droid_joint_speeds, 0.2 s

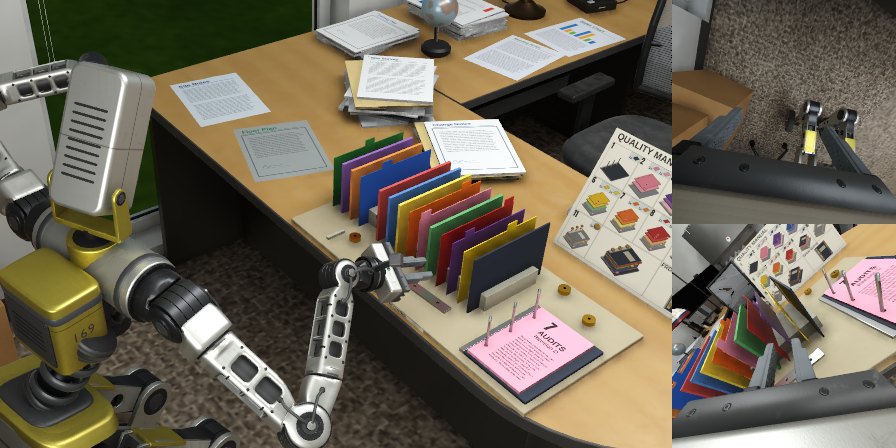R joints 9 56 7 126 19 -69 69, 506 -424 865, 90 -31 -30, -41 -81 -41, 22. L joints -3 115 29 117 -56 99 -143, 309 331 919, 0 0 -100, 0 -100 0, 110. Torso joints 182. Base. Camera -665 -1153 1972, 62 51 -59, 65 -76 2

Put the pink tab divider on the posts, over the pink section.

[0.19, -0.09, -0.58, 0.02, -0.71, 0.25, -0.18, 0.80, 0.00, 0.00, 0.00, 0.00, 0.00, 0.00, 0.00, 0.00, 0.000, 0.000, 0.000, 0.00]
